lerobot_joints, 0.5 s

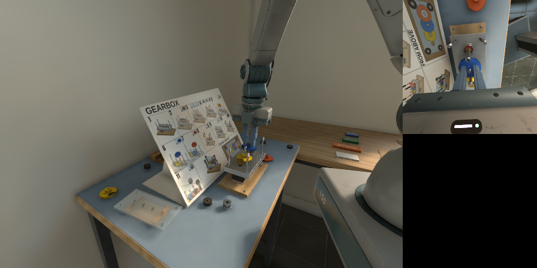R joints 15 27 -34 128 28 32 40, 335 -267 973, 0 0 -100, -94 34 0, 14. Torso joints 599. Base. Camera 345 320 1231, 24 -90 -37, -97 -25 -1
{"j1.pos": 15.2, "j2.pos": 26.5, "j3.pos": -33.6, "j4.pos": 128.4, "j5.pos": 27.9, "j6.pos": 32.3, "j7.pos": 39.9, "grip.pos": 12, "t1.pos": 598.8, "forward.pos": 0.0, "left.pos": 0.0, "turn_left.pos": 0.0}

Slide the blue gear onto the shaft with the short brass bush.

{"j1.pos": 17.3, "j2.pos": 28.7, "j3.pos": -31.3, "j4.pos": 128.7, "j5.pos": 30.3, "j6.pos": 29.9, "j7.pos": 37.6, "grip.pos": 0, "t1.pos": 598.8, "forward.pos": 0.0, "left.pos": 0.0, "turn_left.pos": 0.0}
